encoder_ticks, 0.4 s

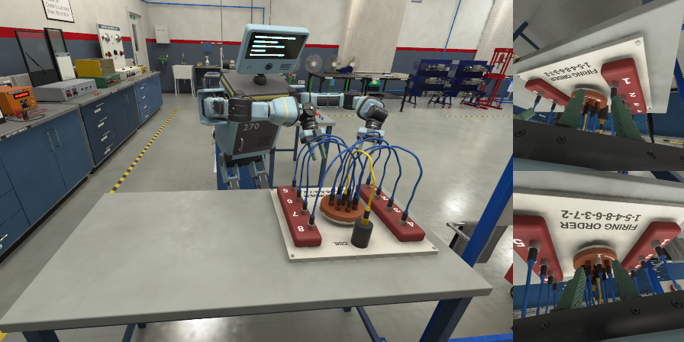R joints 123 3 -96 93 61 -85 94, 546 60 179, 62 -2 -79, 3 100 0, 40. L joints 120 60 -97 90 115 -56 -35, 595 286 170, 33 -53 -78, 85 53 -1, 40. Torso joints 440. Base. Camera 1332 -667 604, -79 42 -44, 46 89 3
3444,2087,953,3111,2746,1075,3119,40,3414,2728,939,3072,3354,1416,1652,40,440,0,0,2048

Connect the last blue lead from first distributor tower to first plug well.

done
